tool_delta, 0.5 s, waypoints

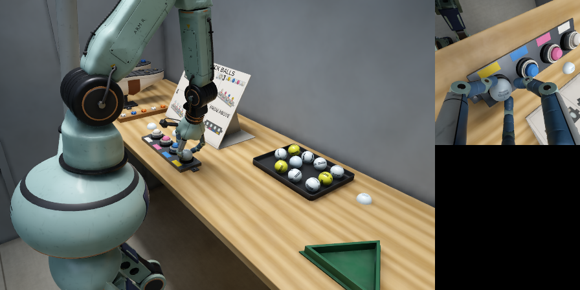R -112 533 1005, -26 91 31, 36 -21 91, 35, tips 0 -28 146, 18 10 144, -24 17 146. Base. Camera 585, 0 46 89, 100 0 0

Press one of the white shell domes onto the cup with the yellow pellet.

R500501502500500500484t500502499i500500500m502497499 B499500500
